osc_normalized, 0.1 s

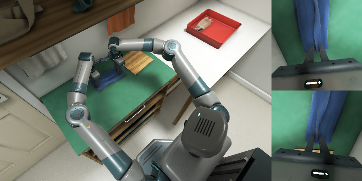R 739 -124 18, 0 0 -100, 100 -1 0, 21. L 756 63 15, 1 0 -100, -100 0 -1, 21. Base. Camera 131 260 903, 38 -35 -85, -67 -74 0

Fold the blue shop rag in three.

[-0.009, -0.003, -0.009, 0.000, 0.000, 0.000, 0.59, -0.008, -0.001, 0.000, 0.000, 0.000, 0.000, 0.59, 0.000, 0.000, 0.000]
